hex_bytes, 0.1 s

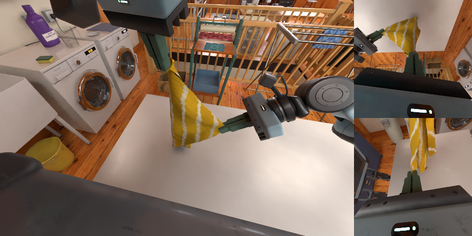R 134 293 208, -79 61 3, 5 2 100, 2. L -29 116 239, 19 95 26, -84 2 54, 2. Base. Head 12 50. Camera 1316, 0 77 64, 100 0 0

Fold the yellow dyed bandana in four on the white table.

7FA7CA7707E776B816FFD81F7F681880F835884F34800800800800800
